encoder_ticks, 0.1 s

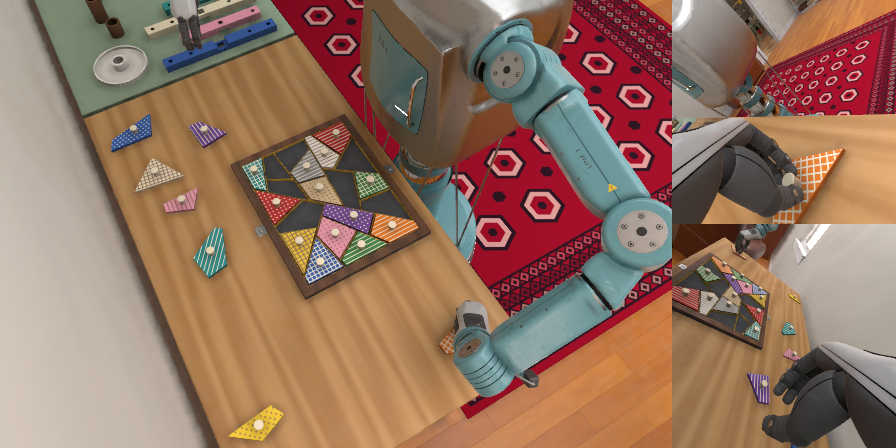R joints 66 78 -55 105 110 -67 -44, 448 -339 182, 0 0 -100, 42 91 0, 25, tips 15 27 124, 21 67 125, 4 66 125. L joints 44 87 -66 88 119 -84 -134, 272 489 24, 0 0 -100, 57 82 0, 8, tips 15 -33 124, 21 -59 125, 4 -53 125. Torso joints 286. Base. Camera 614 622 986, -22 -42 -88, -87 49 -1
2803,2935,1423,3243,3296,1282,1546,25,15,27,124,21,67,125,4,66,125,2546,3043,1299,3053,3399,1095,522,8,15,-33,124,21,-59,125,4,-53,125,286,0,0,2048

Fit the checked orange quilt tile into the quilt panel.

2803,2935,1423,3243,3296,1283,1546,25,15,27,124,21,67,125,4,67,125,2554,3061,1309,3074,3405,1082,535,0,15,-38,123,21,-55,125,4,-54,125,287,0,0,2048
